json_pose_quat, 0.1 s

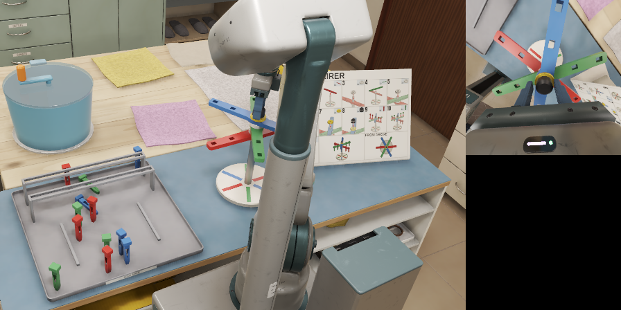R 515 -252 1097, -1 1 -100, 71 -70 -1, 43. Base. Camera -497 534 1901, 65 -46 -60, -51 -85 10
{"arm": {"position": [0.515, -0.252, 1.097], "rotation": [0.004, -0.922, -0.387, 0.001], "gripper": 0.043}, "base": [0.000, 0.000, 0.000]}

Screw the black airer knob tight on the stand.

{"arm": {"position": [0.516, -0.252, 1.096], "rotation": [0.004, -0.793, -0.609, 0.003]}}
